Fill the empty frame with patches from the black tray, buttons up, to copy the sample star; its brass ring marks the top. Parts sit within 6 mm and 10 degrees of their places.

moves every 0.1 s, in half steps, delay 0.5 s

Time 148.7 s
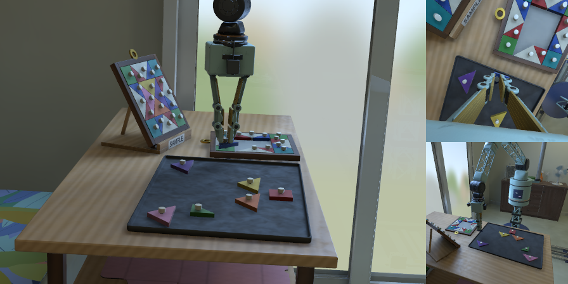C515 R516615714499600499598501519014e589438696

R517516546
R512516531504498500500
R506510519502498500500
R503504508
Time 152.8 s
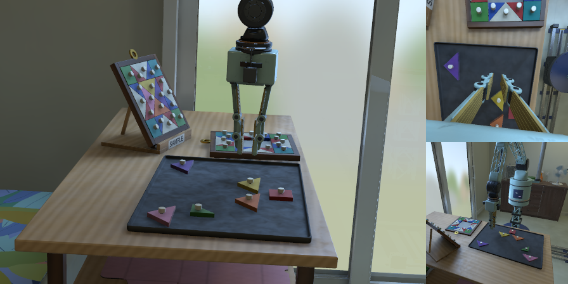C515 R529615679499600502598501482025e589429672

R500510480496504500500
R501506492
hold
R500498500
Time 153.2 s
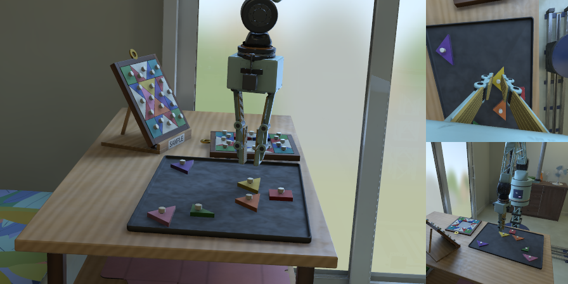C515 R530617662500600501596500472025e588430660

hold
R500502500
R500514500
R500528500
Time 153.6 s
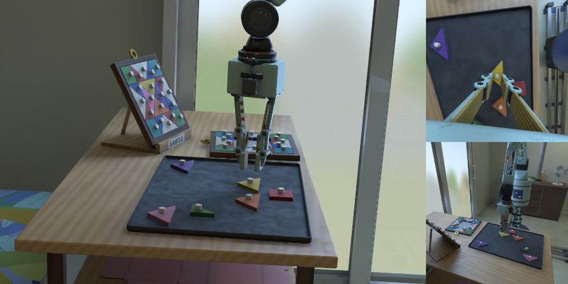C515 R530618660500600500595500470025e588431659

R498536500
R500532500
R500524500
R500514500
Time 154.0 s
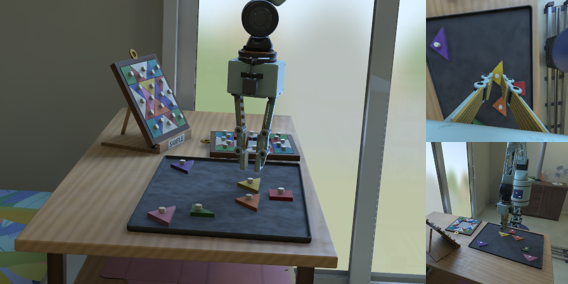C515 R530619660500600500595500470025e587431659

R500506500
hold
hold
R500500500500500500485
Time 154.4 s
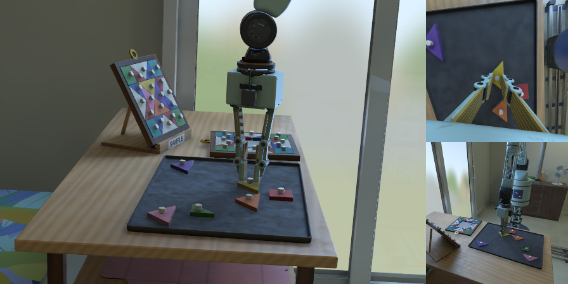C515 R530626660500600500595500470025e585437659

hold
hold
hold
hold
hold
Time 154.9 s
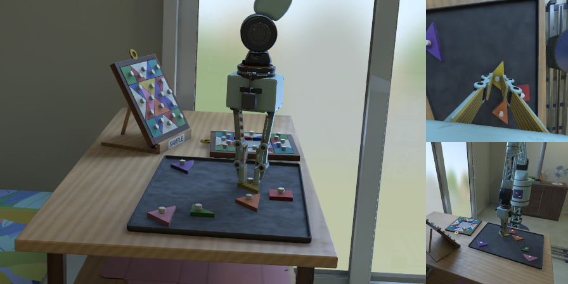C515 R530627660500600500595500470025e584437659

R500500500500500500495
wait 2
R500478500
R500456502
R501448510500492500500
R500458520500480500500
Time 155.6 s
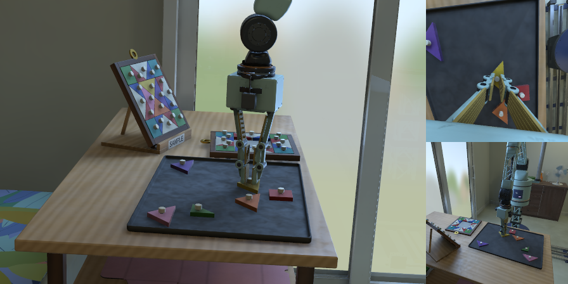C515 R530627660500600500595500470014e584437659

R500470536500466498500
R500478550500454498500
R497492561500446498500
R497500565502440500500
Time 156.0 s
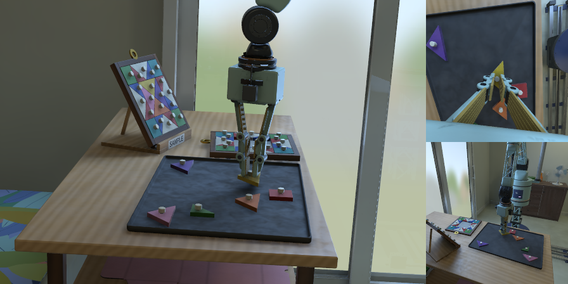C515 R530619660499600500596501472014e587431660

R498500567502436500500
R498500567502436502500
R500500566502436500500
R500500568502436500500
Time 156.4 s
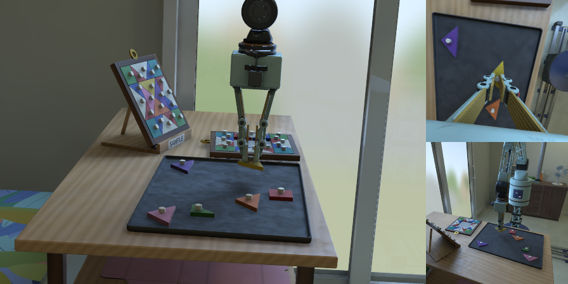C515 R530615670500600499600500504014e589428667

R498500567502436500500
R500500566500438500500
R500500566500438502500
R498500569502436502500
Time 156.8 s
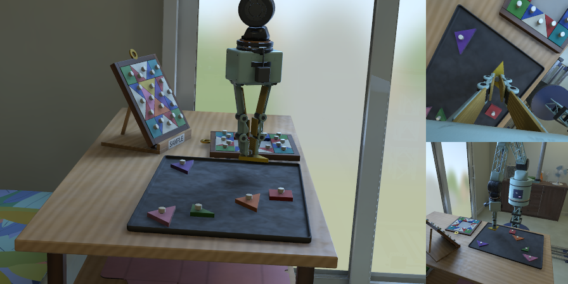C515 R529615684500600500587500550014e590429677

R498500567502436502500
R498500567502436500500
R498500567502436500500
R500500566502438500500
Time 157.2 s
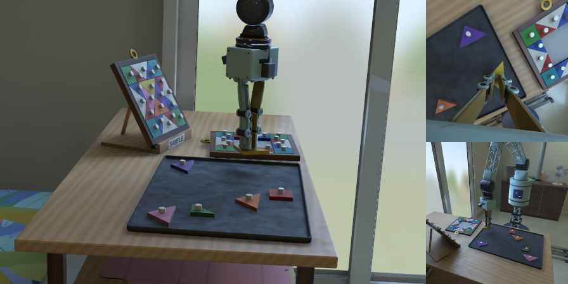C515 R529615699500600499554501584014e591430687

R500500566502438502500
R498500569502436502500
R500500568502436500500
R500502566502438500500
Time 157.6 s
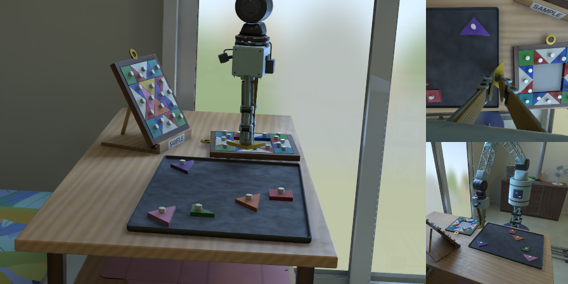C515 R528615713500600499508501600014e592432697

R498500567502438502500
R498500567502436502500
R498500567502436500500
R498500567500438500500
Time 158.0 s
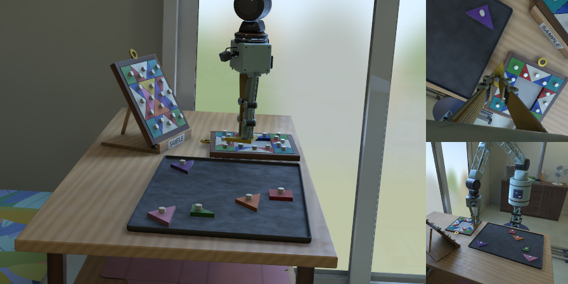C515 R528615728500600499461501592014e594435706

R499504563500442502500
R500508554502448502500
R499514542502458502500
R498514534502470502500
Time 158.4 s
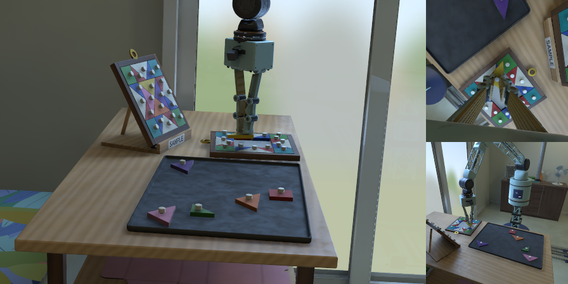C515 R528615742500600499423501564014e595438715

R499514522502480502500
R499512512502488500500
R501506506502494500500
R500502502
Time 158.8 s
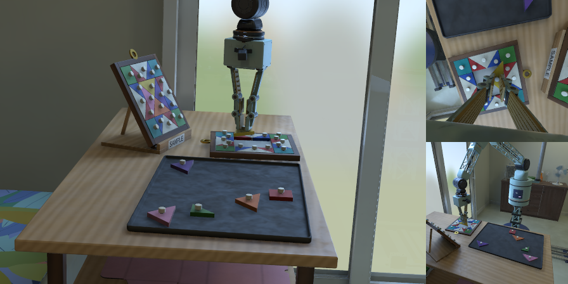C515 R528616754500600499405501530014e597442722

hold
hold
R500512500
R500524500
